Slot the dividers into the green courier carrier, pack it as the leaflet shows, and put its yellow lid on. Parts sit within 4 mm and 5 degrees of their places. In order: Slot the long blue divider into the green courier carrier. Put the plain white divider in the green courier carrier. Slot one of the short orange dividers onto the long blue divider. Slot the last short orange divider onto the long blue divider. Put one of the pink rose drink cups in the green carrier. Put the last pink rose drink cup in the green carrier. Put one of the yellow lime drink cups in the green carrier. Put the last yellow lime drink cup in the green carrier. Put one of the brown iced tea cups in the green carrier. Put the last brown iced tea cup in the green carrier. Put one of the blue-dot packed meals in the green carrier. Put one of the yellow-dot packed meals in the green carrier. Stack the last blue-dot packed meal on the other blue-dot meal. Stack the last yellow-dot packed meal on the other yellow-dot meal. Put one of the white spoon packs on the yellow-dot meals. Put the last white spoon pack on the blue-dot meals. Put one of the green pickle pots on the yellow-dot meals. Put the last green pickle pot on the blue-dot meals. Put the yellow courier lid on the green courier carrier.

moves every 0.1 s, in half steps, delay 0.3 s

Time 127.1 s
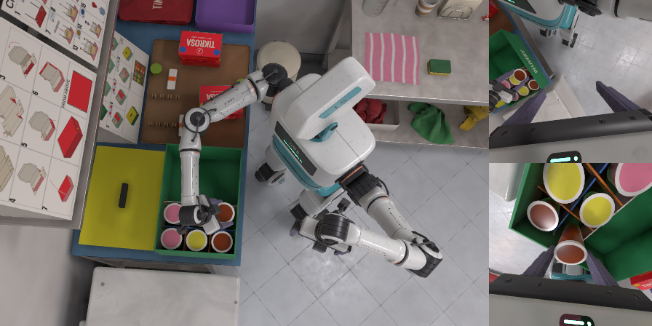C572 R497916332539590519455500589078e474846393 L565838296500600500592500461128e630805282

R500530500
R502524501500500500510
R500514500500500500506
R500506500
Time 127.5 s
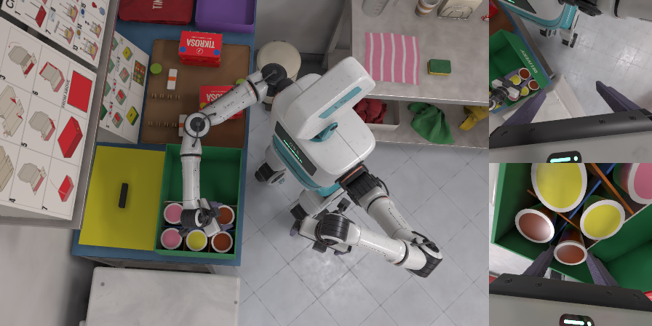C572 R497928332539590519455500589078e474852392 L565838296500600500592500461128e630805282

hold
hold
hold
hold
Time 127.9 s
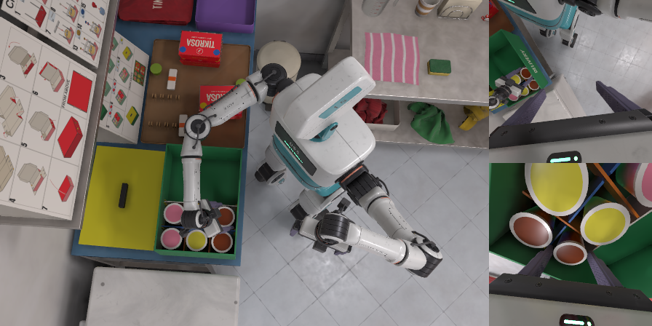C572 R497932332539590519455500589088e474854392 L565838297500600500592500461128e630805282

hold
R492482497
R486460493
R488442492
R493436495
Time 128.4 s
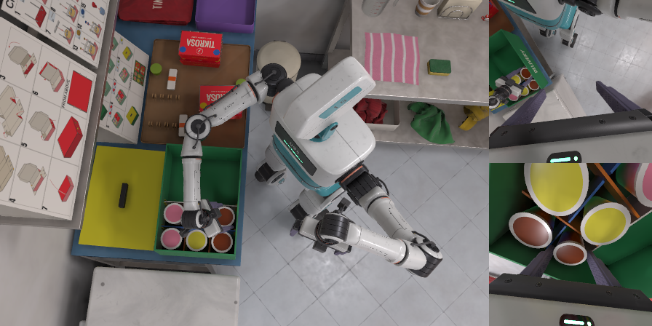C572 R497932332539590520455500589084e474854392 L565838297500600500592500461128e630805282

R496438499
R497444501
R499458502
R502472501
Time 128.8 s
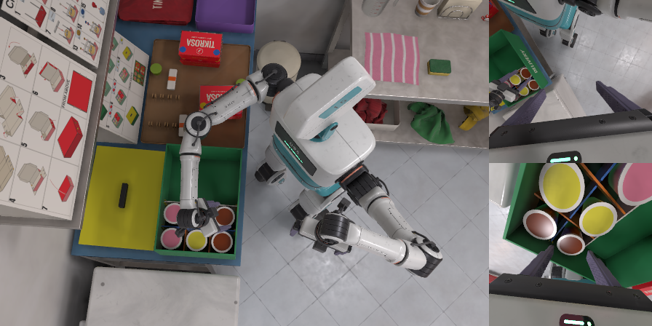C572 R495919331539590519455500589084e475849392 L565838297500600500592500461128e630805282

R503484499
hold
hold
hold
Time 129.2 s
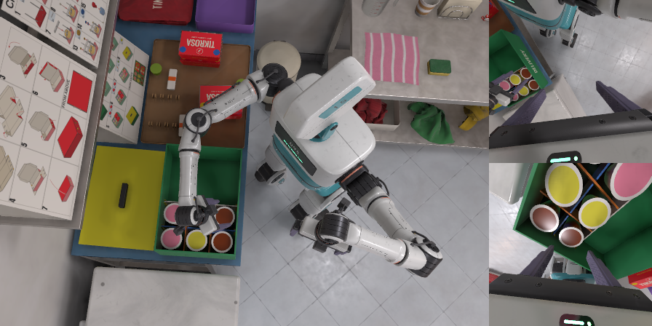C572 R495911331539590519455500589084e475844392 L565838297500600500592500461128e630805282

B500500496
B500500485
B500500469
R497502503 L497500501 B500500454
B500500443
